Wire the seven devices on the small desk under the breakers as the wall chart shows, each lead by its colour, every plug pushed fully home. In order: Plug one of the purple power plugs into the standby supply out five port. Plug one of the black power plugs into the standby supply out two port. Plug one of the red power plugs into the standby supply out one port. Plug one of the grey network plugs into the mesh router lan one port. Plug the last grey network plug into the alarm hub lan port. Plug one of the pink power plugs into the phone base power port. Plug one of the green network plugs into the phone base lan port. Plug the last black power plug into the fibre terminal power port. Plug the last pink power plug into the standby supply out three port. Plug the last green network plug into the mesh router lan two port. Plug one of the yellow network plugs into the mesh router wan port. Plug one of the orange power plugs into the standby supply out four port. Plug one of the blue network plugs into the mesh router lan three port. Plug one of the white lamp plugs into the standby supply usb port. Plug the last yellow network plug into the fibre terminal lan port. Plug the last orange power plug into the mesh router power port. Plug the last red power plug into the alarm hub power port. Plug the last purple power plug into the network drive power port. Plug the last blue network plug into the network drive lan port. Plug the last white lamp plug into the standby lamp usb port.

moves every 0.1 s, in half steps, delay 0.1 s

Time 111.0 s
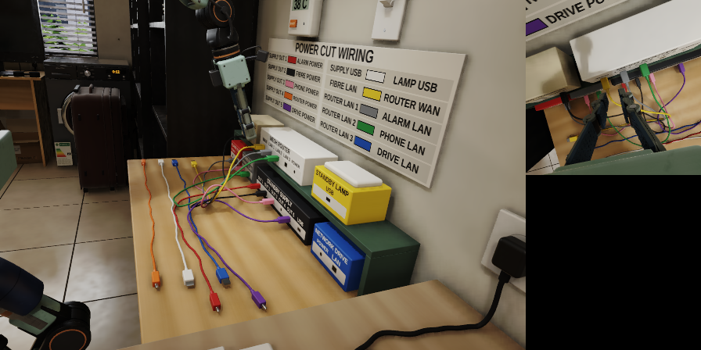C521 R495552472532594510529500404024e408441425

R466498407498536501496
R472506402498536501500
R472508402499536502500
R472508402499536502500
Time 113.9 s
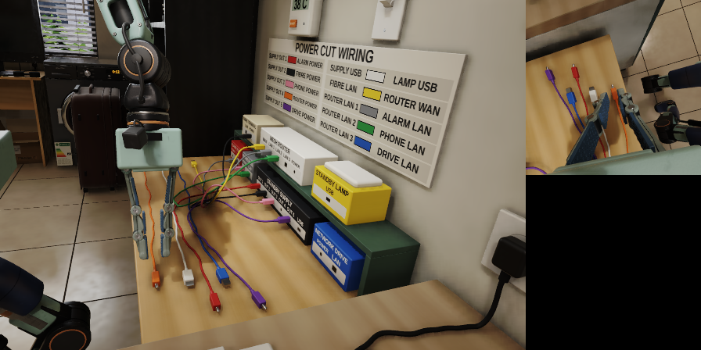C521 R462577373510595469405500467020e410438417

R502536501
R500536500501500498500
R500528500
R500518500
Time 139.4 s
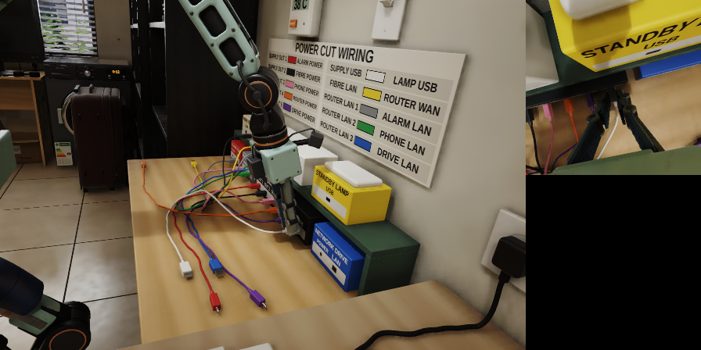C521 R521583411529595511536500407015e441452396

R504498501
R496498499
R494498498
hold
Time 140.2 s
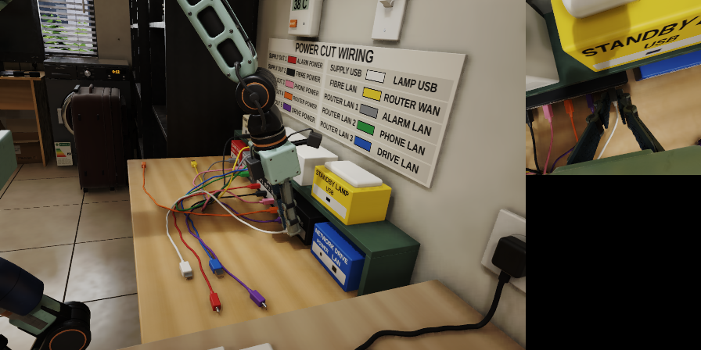C521 R520583411531595511536500407019e441451396

R500500500
R500486500
R498458499e476478504
R496428499500492500500e464464496
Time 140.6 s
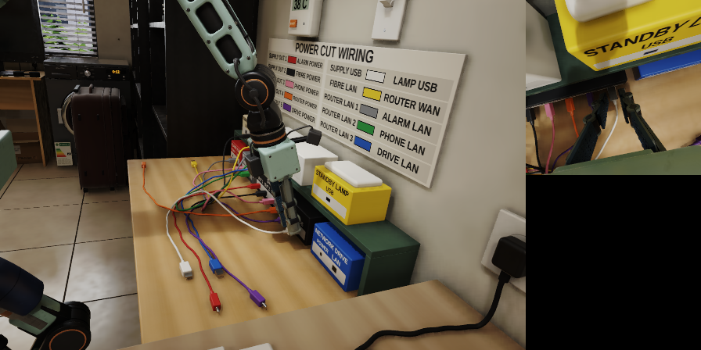C521 R520581411531595511536500407024e440450395

R494408498500480500500e456456479
R489398503499472502500e451456474
R483398516499470502500e448458477
R471414537500470500500e451464488
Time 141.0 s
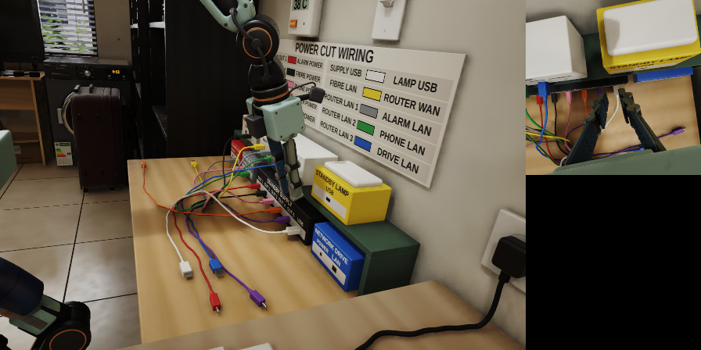C521 R518560411528595516550499413024e430441392

R457446564500470500500
R445474584499470502500
R441492591499470502500
R441498591500470500500
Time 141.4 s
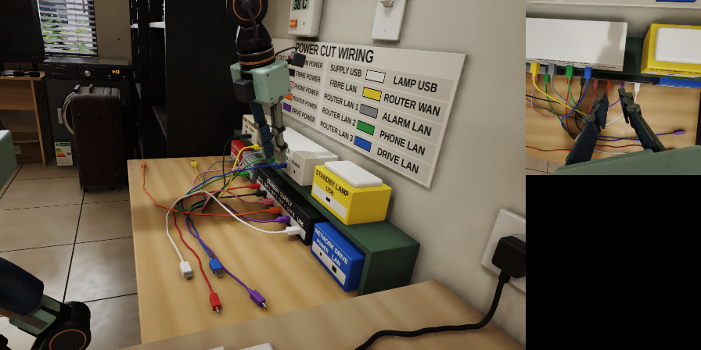C521 R509550424525595521566499425024e421435392

R441500591502470501500
R440500593502472501500
R442500592500472500500
R440500593500470500500
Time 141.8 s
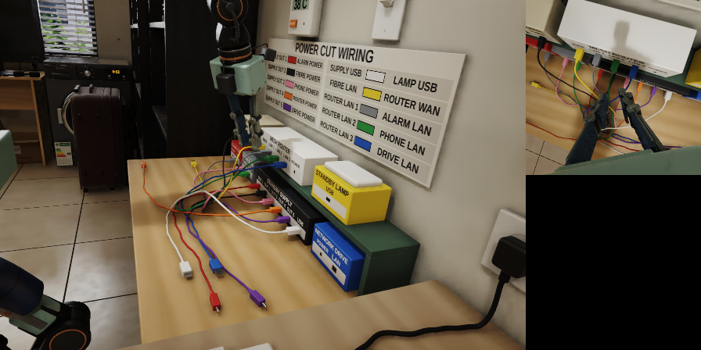C521 R495550447519595526583499444024e417433395

R441500591499470502500
R441500589501470502500
R440500593502470501500
R441500591500472500500
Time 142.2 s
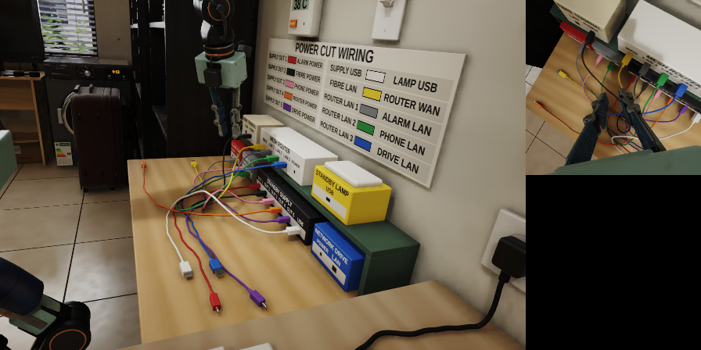C521 R483550464513595529592500461024e416434401

R441500591500472500500
R441500591502470501500
R441500589502470501500
R441504591502470501500
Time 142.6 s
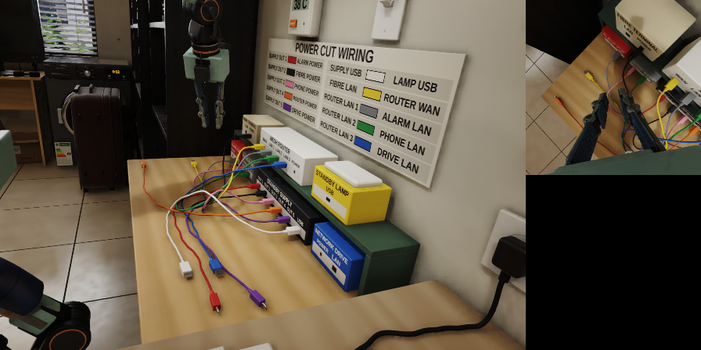C521 R469550487505595532599500486024e416436408

R442512587500472500500
R451534577500472500500
R465566557502470501500
R480588534502470501500
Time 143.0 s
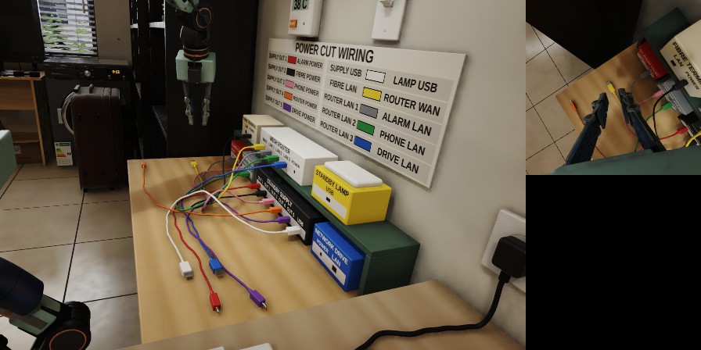C521 R457555505498595531600500508024e418442417

R492592512502470501500
R498576501502474501500e539542517
R501558498502480499500
R500536500502486499500
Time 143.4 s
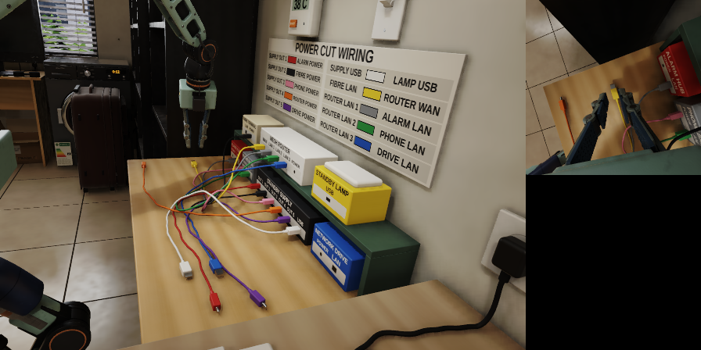C521 R455573508491595531596500529024e428453424

R501516498
hold
hold
hold
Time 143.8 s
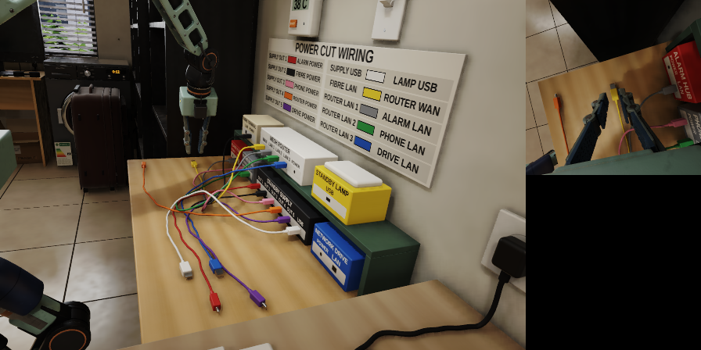C521 R455577508490595531594500533024e431456425

R501518498498502499500
R501534498498504499500
R500542500
R500536500
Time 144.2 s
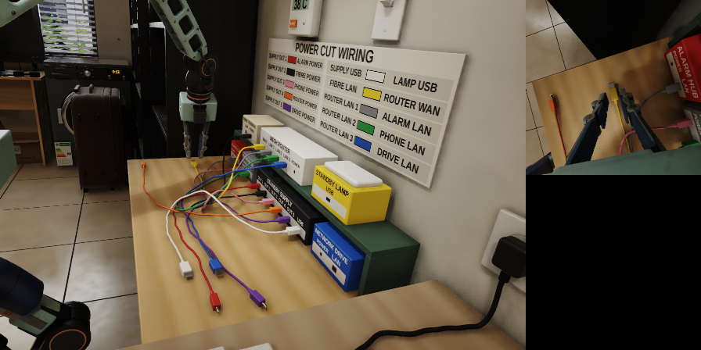C521 R455581508490595530595500531024e431458426

R500528500
R498518499
R499508502
R500502500
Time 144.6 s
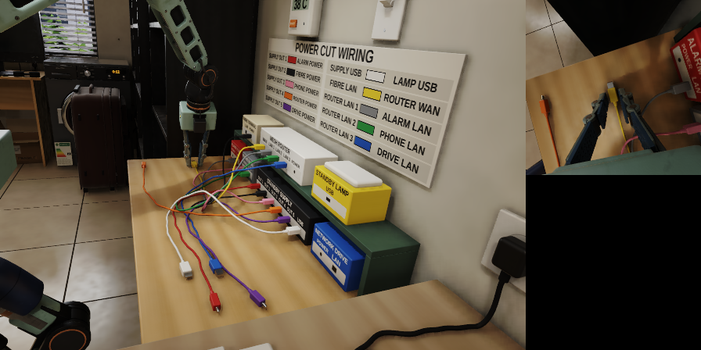C521 R455587508490595530595500531024e433461428

R500500500
R500500500500500500476
hold
hold
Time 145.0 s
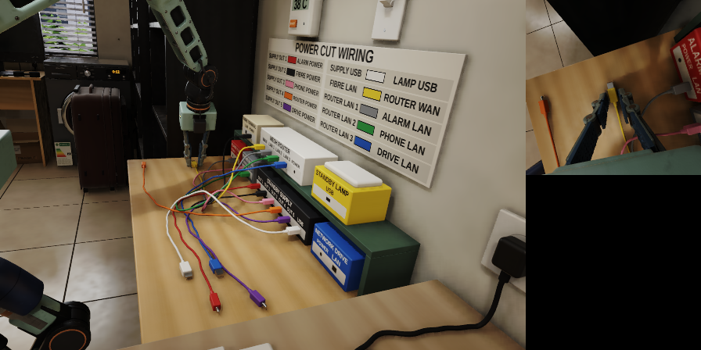C521 R455587508490595530595500531019e433462428

hold
hold
hold
hold
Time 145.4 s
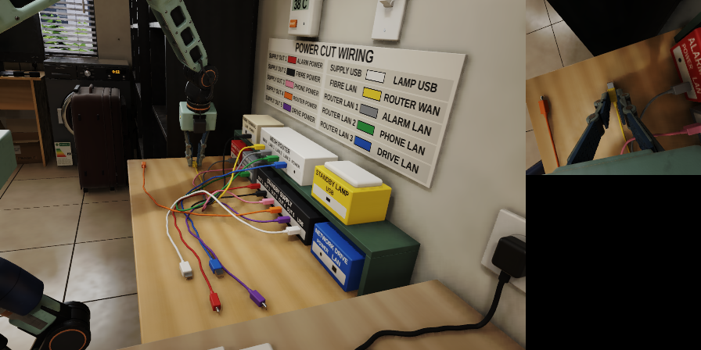C521 R455587508490595530595500531015e433462428

hold
R500486500500502500500
R500470500500506500500
R500458500500518500500
R500452500499530502500
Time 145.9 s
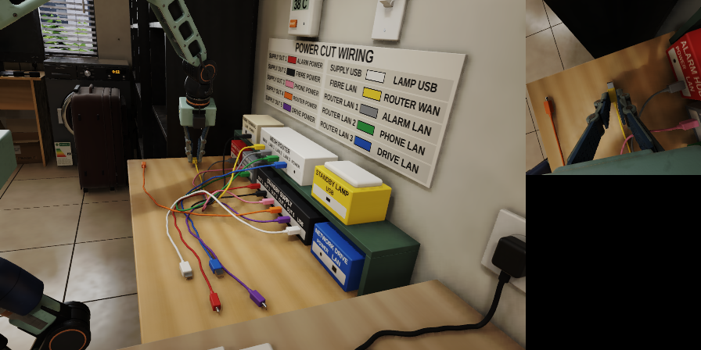C521 R455583508492595531596500528015e432459427

R500446500500536500500
R500446500500538500500
R500446500498538499500
R502446501498536499500
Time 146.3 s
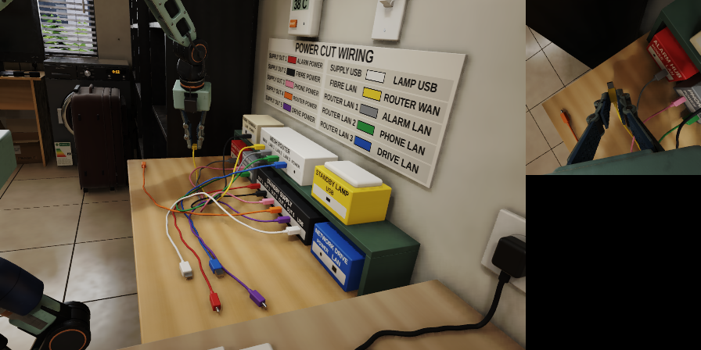C521 R455571508500595532600500500015e422450426

R502448501500536500500
R504448501500536500500
R506448500500536500500
R513448499500538500500
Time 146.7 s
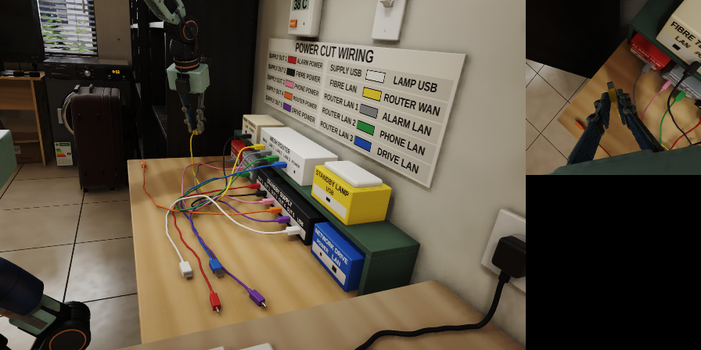C521 R455561508508595531597500476015e411443426

R525454501500538500500
R534464504498536499500
R545480503498536499500
R551494502500538500500
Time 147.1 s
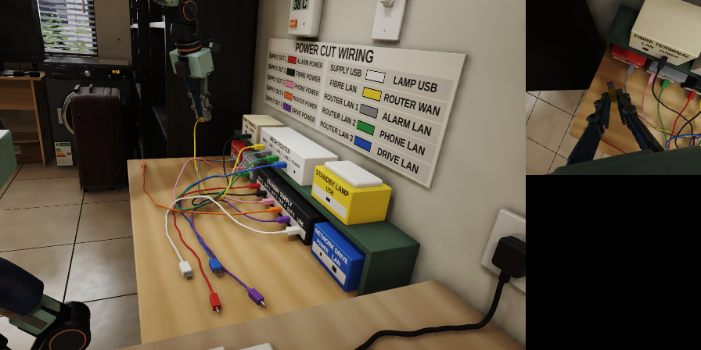C521 R462550508517595527585500447015e404441427

R553506505500538500500
R550514508500536500500
R547520509501536498500
R547526511501538498500
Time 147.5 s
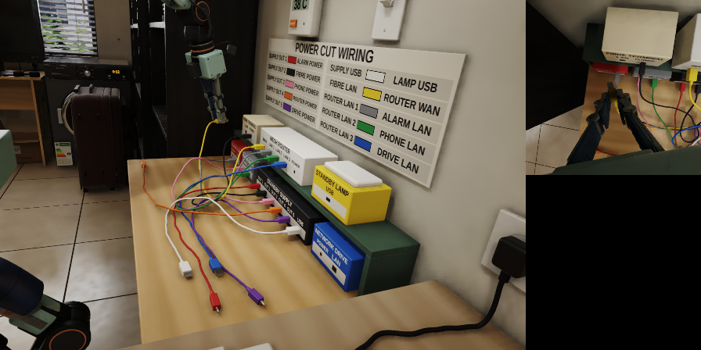C521 R473552509524595520566500425015e405446433

R538528511501538498500
R533528509501536498500
R523522507501530498500
R515516504500522500500
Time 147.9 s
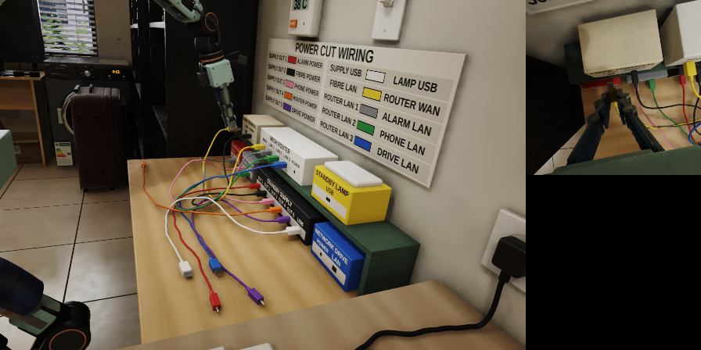C521 R481558511529595513543499410015e406455442

R507508504500512500500
R504502501
hold
hold
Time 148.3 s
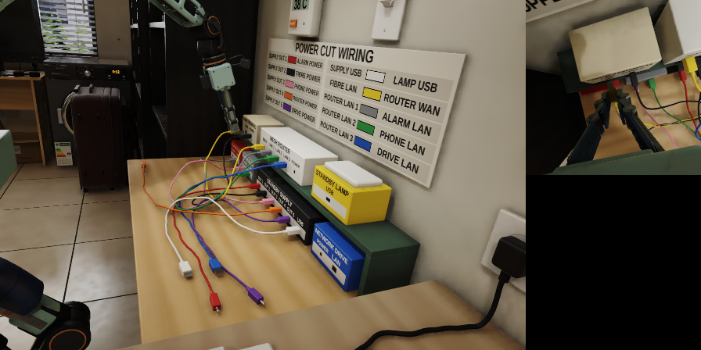C521 R483559512530595511536499407015e406458445

R504500501502502501500
R507500504
R509500505
R511500505
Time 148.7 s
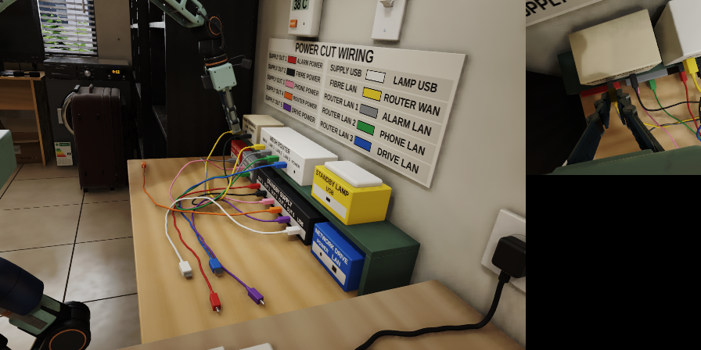C521 R483559512530595511535500406015e407459445

R517500507501500498500
R521500508
R523498509
R523498509
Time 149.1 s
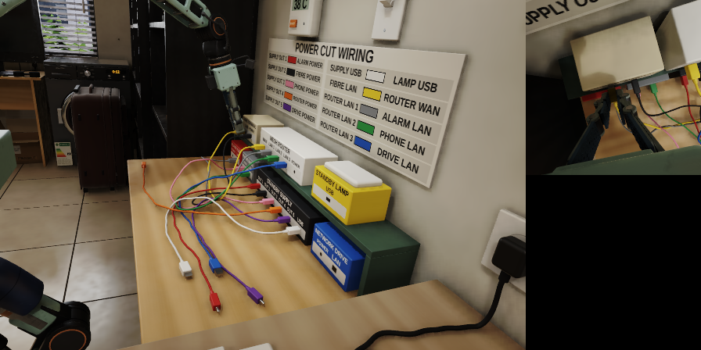C521 R486559513530595511535499406015e409461446

R521500508
hold
R504500501
R497500497
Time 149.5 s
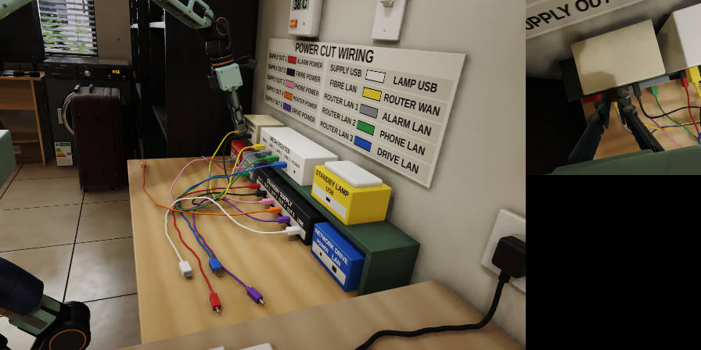C521 R487559514529595510535499406015e410463447

R495500496
hold
R497498497
hold
R497498497499500502514
R497498497499500502509
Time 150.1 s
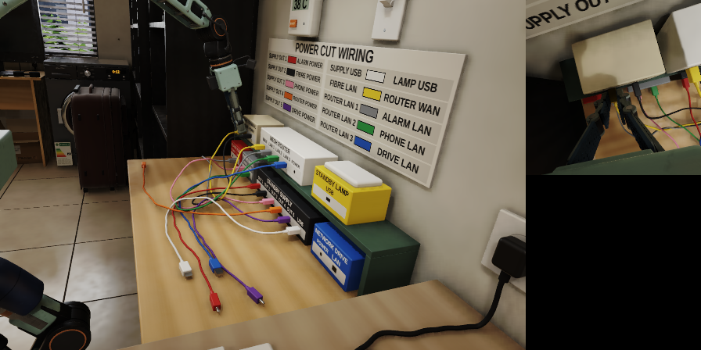C521 R487559514531594512535500406015e409461446

hold
hold
R498498499
R488484497
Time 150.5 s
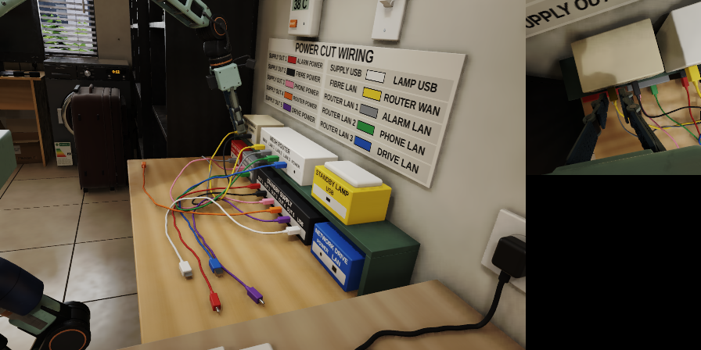C521 R487559513530595512535500406024e409461446

R477470493500496500500
R460464486500482500500
R446464485500468500500
R436472484498464499500
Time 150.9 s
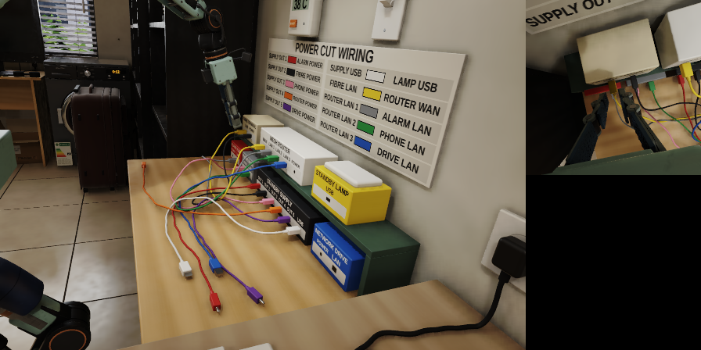C521 R482554512529595513541500409024e406455442

R429488486498464499496
R427500487500462500500
R427504485499462502500
R428508483499464502500e482472468
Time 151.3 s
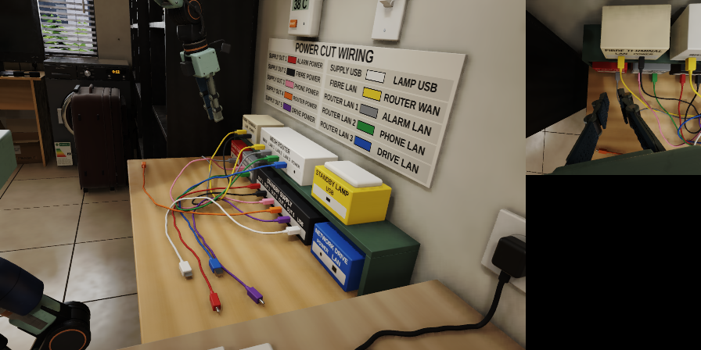C521 R467550509526594521565500424020e401444433

R429508486500464500500e484476470
R425508487498462499500
R429508486498464501500
R429508486499464502500
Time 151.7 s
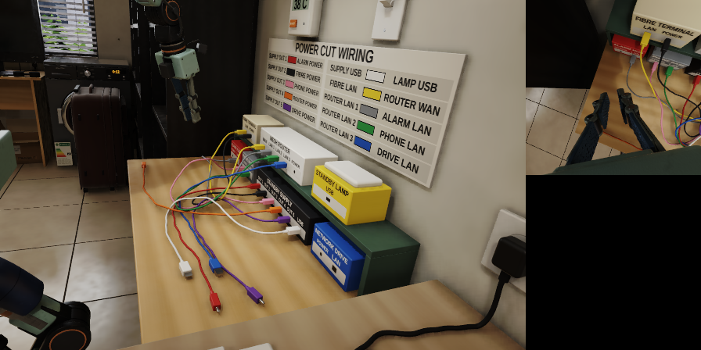C521 R450552505519594527584499445020e397437425

R428508483499464502500
R427510485499464502500
R427514487499464502500
R433522487500462500500
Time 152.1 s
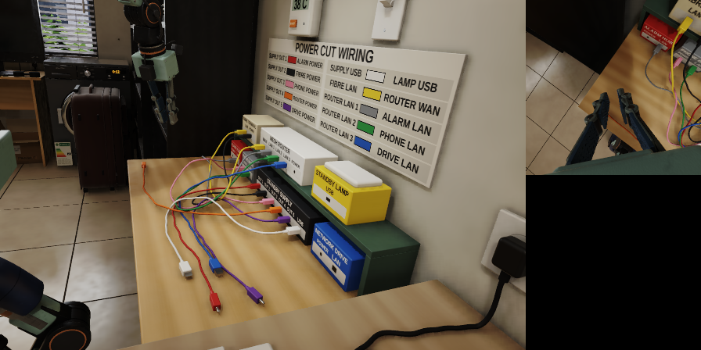C521 R434554502510595531595499470020e396434419

R439534487500462500500
R453550491499464502500
R468562495499464502500
R484564498500464500500
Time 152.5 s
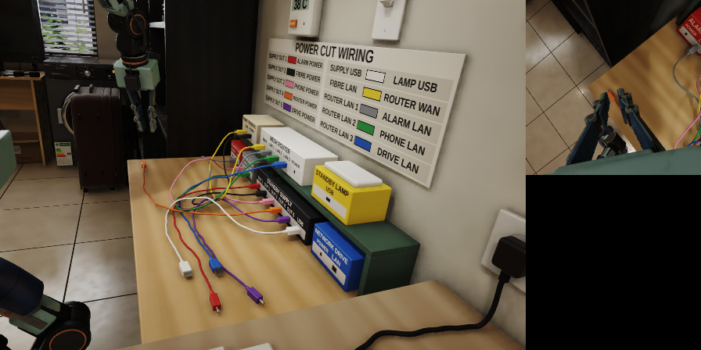C521 R421562500501595533600499498020e399434418

R492560498500464500500
R498546499499470502500
R500532500499476502500
R500516500500486500500
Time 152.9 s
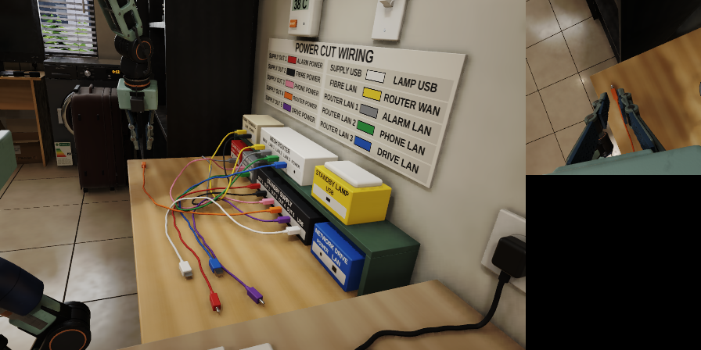C521 R419573499494595531598499522020e410441422

hold
hold
R501516498500500500500
R499534496500498500500
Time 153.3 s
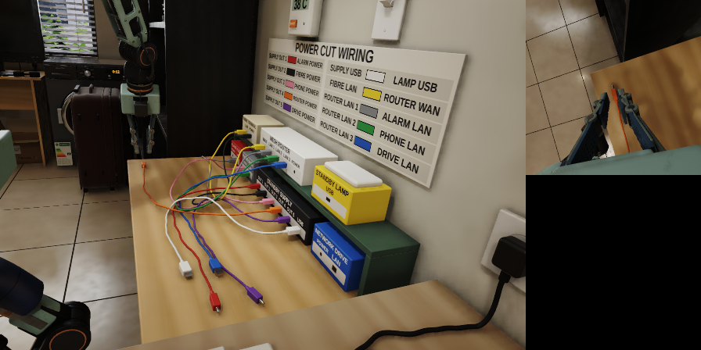C521 R419576499491595531595500530020e413442423

R499542496
R501538498
R500530500
R500518500
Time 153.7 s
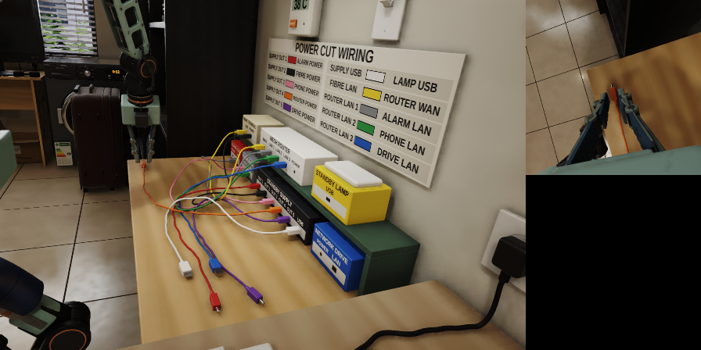C521 R419583499490595531595500531020e417447427

R500508500
hold
R500500500
R500500500500500500480
hold
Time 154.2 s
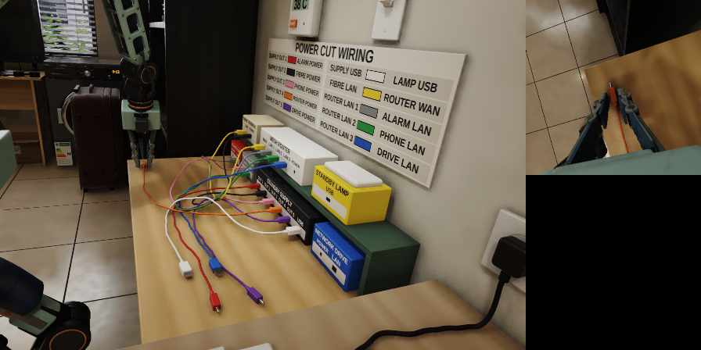C521 R419587499490595531595500531020e418448428

hold
hold
hold
hold
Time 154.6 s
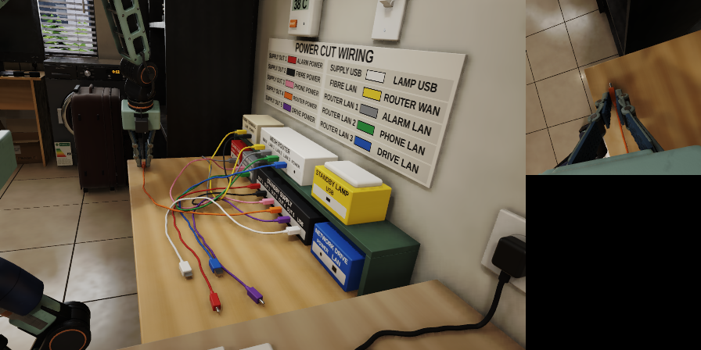C521 R419587499490595531595500531011e418448428

hold
hold
R500472500
R500442500500504500500
R501414498500516500500
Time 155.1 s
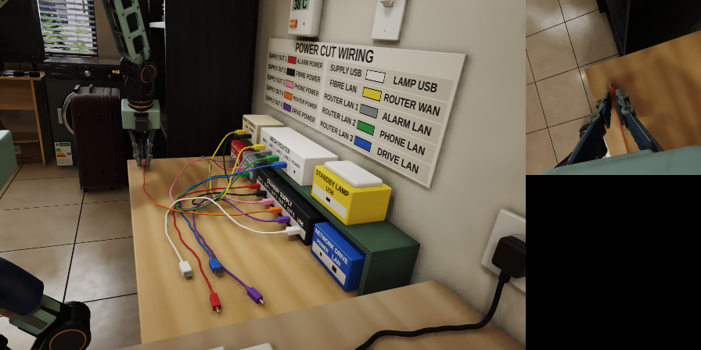C521 R419585499490595531595500531011e417447427

R501400498500526500500
R503394497500530500500
R511398491499530502500
R535418473498530501500
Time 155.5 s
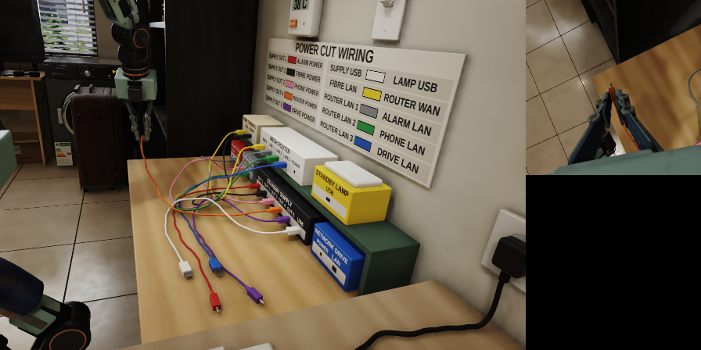C521 R419567498495594532598499517011e404435416

R559440454500532500500
R575466440500532500500
R581488434500532500500
R584500433498530501500
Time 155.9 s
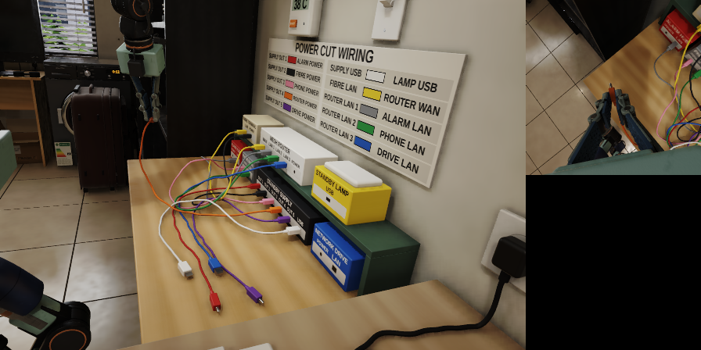C521 R431550489504594533600500490011e397428405

R584502433498530499500
R586500433498532499500
R584500433500532500500
R584500433501530498500
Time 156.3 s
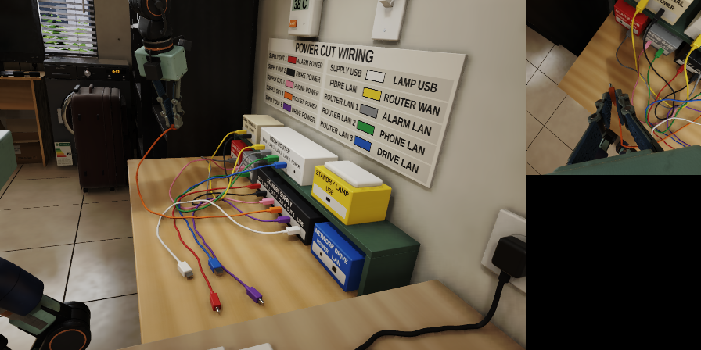C521 R449550474510595530594500467011e398428400

R585500429499532498500
R582500432498532499500
R582500432498530499500
R584500431500532500500e518506503
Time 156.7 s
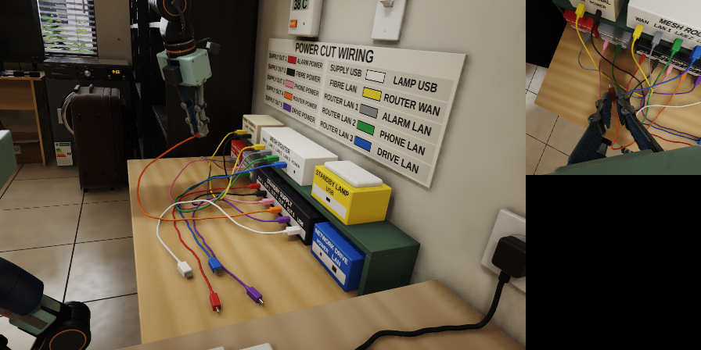C521 R467550459517595527584500446011e402428398

R584500433500532500500
R584500433499530498500
R586502431499532498500
R587506436500532500500
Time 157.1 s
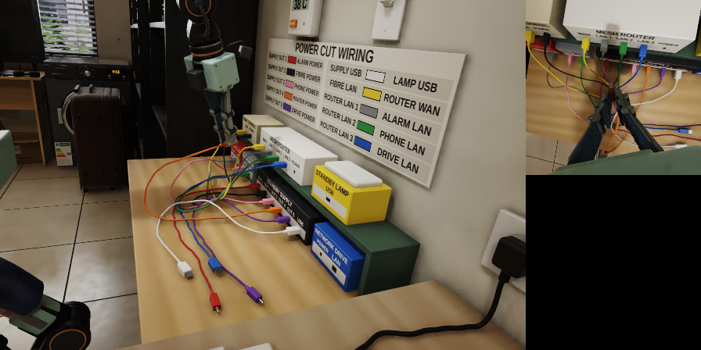C521 R486549443523595522569500427011e407430398

R587512442498532499500
R581526463499532498500
R571538485499530498500
R554538499499526498500
